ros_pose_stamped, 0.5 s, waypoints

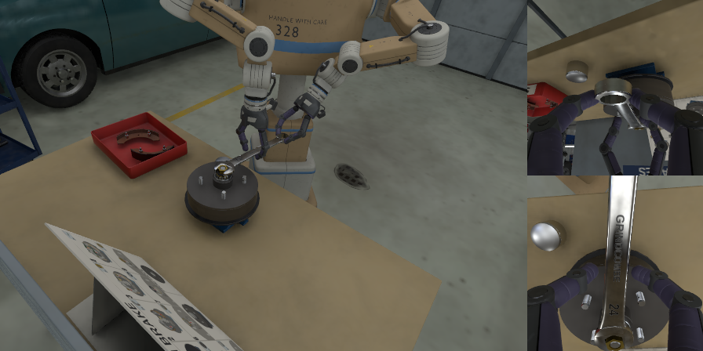R 387 -183 157, 0 0 -100, 77 63 0, 34, tips 0 -26 146, 0 25 146. L 308 -77 155, 27 -57 -77, 90 43 0, 28, tips 0 21 145, 0 -24 146. Base. Camera 1166 -286 744, -75 14 -65, 11 99 8
right_pose: {position: {x: 0.3871, y: -0.1833, z: 0.1567}, orientation: {x: -0.428, y: -0.904, z: -0.001, w: 0.002}}
right_gripper: {position: 0.0344}
right_thumb: {thumb_x: 0.0000, thumb_y: -0.0260, thumb_z: 0.1462}
right_index: {index_x: 0.0000, index_y: 0.0250, index_z: 0.1464}
left_pose: {position: {x: 0.3079, y: -0.0767, z: 0.1547}, orientation: {x: 0.504, y: 0.795, z: -0.181, w: 0.284}}
left_gripper: {position: 0.0284}
left_thumb: {thumb_x: 0.0000, thumb_y: 0.0214, thumb_z: 0.1446}
left_index: {index_x: 0.0000, index_y: -0.0236, index_z: 0.1458}
base: {forward: 0.0000, left: 0.0000, turn_left: 0.000}

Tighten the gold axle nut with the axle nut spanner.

right_pose: {position: {x: 0.3905, y: -0.1803, z: 0.1569}, orientation: {x: -0.447, y: -0.894, z: 0.000, w: 0.004}}
right_gripper: {position: 0.0343}
right_thumb: {thumb_x: 0.0000, thumb_y: -0.0264, thumb_z: 0.1462}
right_index: {index_x: 0.0000, index_y: 0.0257, index_z: 0.1462}
left_pose: {position: {x: 0.3204, y: -0.0701, z: 0.1560}, orientation: {x: 0.526, y: 0.780, z: -0.189, w: 0.283}}
left_gripper: {position: 0.0136}
left_thumb: {thumb_x: 0.0000, thumb_y: -0.0107, thumb_z: 0.1280}
left_index: {index_x: 0.0000, index_y: 0.0238, index_z: 0.1178}
base: {forward: -0.0001, left: 0.0001, turn_left: 0.000}
